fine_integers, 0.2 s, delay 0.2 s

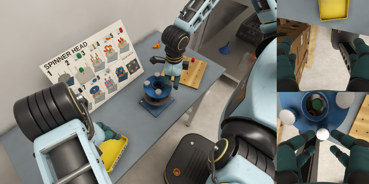R 340 -20 163, -8 -2 -100, 31 -95 0, 28, tips 18 -22 131, 19 22 131, -19 23 131, -19 -23 131. L 351 389 316, 0 0 -100, 0 -100 0, 112, tips 19 66 131, 19 -66 131, -19 -66 131, -19 66 131. Base. Camera 184 406 739, 36 -44 -82, -82 -57 -5
33955,-1993,16335,30885,4874,-1274,2826,1816,-2221,13076,1857,2226,13096,-1857,2262,13076,-1857,-2289,13055,35076,38941,31577,31404,-7,-40,11170,1858,6608,13105,1857,-6614,13101,-1857,-6612,13102,-1857,6609,13103,0,0,0

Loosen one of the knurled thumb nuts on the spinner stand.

33839,-1831,16344,31182,2951,-1300,2805,1819,-2158,13068,1857,2236,13091,-1857,2186,13083,-1857,-2295,13049,35101,38959,31574,31407,-6,-44,11170,1858,6608,13105,1857,-6614,13101,-1857,-6612,13102,-1857,6609,13103,-2,2,1
